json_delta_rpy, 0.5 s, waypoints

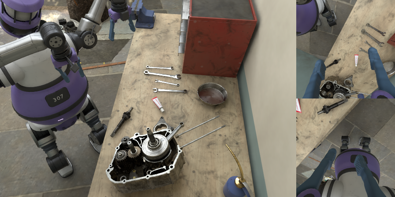R 339 70 287, -6 12 -99, -23 -97 -10, 45. L 270 353 328, 0 0 -100, 0 100 0, 100. Camera 1068 -105 961, -51 38 -77, 61 79 -1

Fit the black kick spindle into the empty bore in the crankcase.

{"right": {"position": {"x": 83.7, "y": 39.6, "z": -104.1}, "rotation": {"roll": 8.7, "pitch": 16.9, "yaw": -27.9}}, "left": {"position": {"x": 0.3, "y": 0.0, "z": -0.1}}}
